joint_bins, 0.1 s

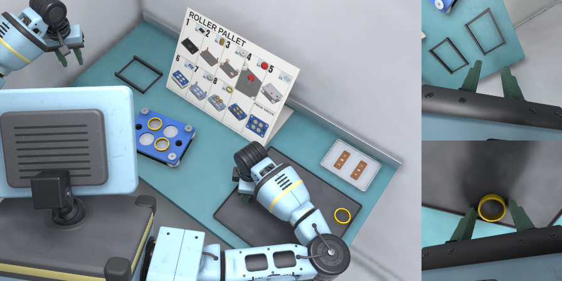R joints 103 82 -73 128 88 -91 135, 384 -379 23, 0 1 -100, -100 0 0, 59. L joints 142 18 -89 53 101 -108 -126, 627 180 252, 0 0 -100, -29 96 0, 36. Torso joints 359. Base. Camera -142 -366 1231, 49 9 -87, 14 -99 -2

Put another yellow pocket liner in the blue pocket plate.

128 129 128 129 127 130 128 44 128 128 128 128 128 128 128 84 128 128 128 128
